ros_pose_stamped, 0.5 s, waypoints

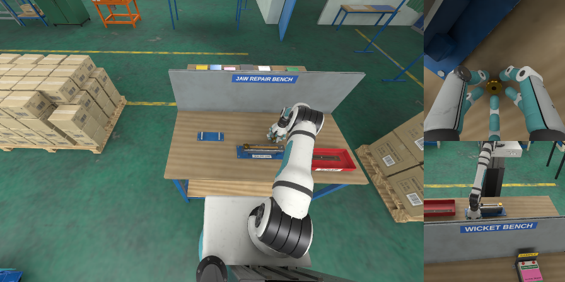R 680 -258 18, 0 0 -100, 99 -12 0, 42, tips 0 -29 147, 27 -9 146, 17 23 146, -17 24 147, -28 -9 146. Base. Camera 15 187 944, 56 1 -83, 3 -100 0
pose: {position: {x: 0.6801, y: -0.2577, z: 0.0185}, orientation: {x: 0.749, y: 0.662, z: -0.001, w: 0.000}}
gripper: {position: 0.0418}
thumb: {thumb_x: 0.0000, thumb_y: -0.0288, thumb_z: 0.1466}
index: {index_x: 0.0273, index_y: -0.0093, index_z: 0.1463}
middle: {middle_x: 0.0172, middle_y: 0.0234, middle_z: 0.1463}
ring: {ring_x: -0.0167, ring_y: 0.0236, ring_z: 0.1467}
little: {little_x: -0.0275, little_y: -0.0091, little_z: 0.1464}
base: {forward: 0.0000, left: 0.0000, turn_left: 0.000}

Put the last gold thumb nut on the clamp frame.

pose: {position: {x: 0.6802, y: -0.2573, z: 0.0162}, orientation: {x: 0.749, y: 0.662, z: 0.000, w: 0.001}}
gripper: {position: 0.0382}
thumb: {thumb_x: 0.0000, thumb_y: -0.0258, thumb_z: 0.1466}
index: {index_x: 0.0253, index_y: -0.0083, index_z: 0.1462}
middle: {middle_x: 0.0162, middle_y: 0.0214, middle_z: 0.1463}
ring: {ring_x: -0.0157, ring_y: 0.0206, ring_z: 0.1467}
little: {little_x: -0.0255, little_y: -0.0081, little_z: 0.1464}
base: {forward: -0.0001, left: 0.0000, turn_left: 0.000}
